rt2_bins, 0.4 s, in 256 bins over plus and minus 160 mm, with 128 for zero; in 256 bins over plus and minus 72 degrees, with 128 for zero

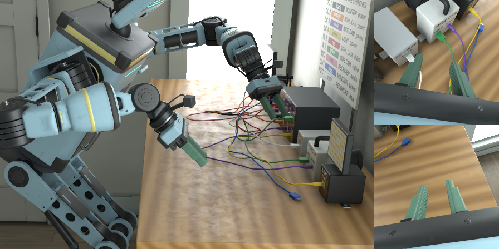R 482 -418 153, 69 13 -71, 18 -98 0, 32. L 647 15 150, 55 -45 -71, -62 -78 1, 47. Base. Camera 691 -1671 679, -18 93 -33, 98 21 4

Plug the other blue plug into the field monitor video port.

0 128 128 128 128 128 128 181 128 128 128 128 128 128 147 132 99 106
